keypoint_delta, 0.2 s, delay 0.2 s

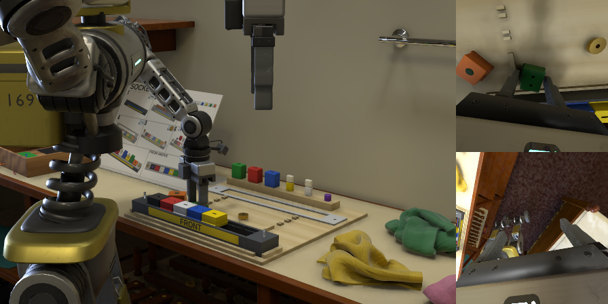R 41 132 835, 0 100 0, 0 0 -100, 110. L -78 547 1624, 0 100 0, 48 0 -88, 50. Base. Camera 1361, 0 24 97, 100 0 0

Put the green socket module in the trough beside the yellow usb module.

R500500500 L500501500492500515508500485 B500500500
